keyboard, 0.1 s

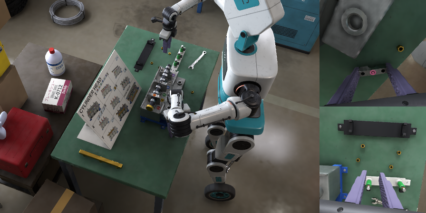R 106 1594 1475, 0 100 0, 43 0 90, 32. L 163 1698 982, 9 97 -22, 92 0 38, 67. Base. Camera 2517, 3 83 56, 100 -4 0

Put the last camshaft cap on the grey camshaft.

L> r9 x10
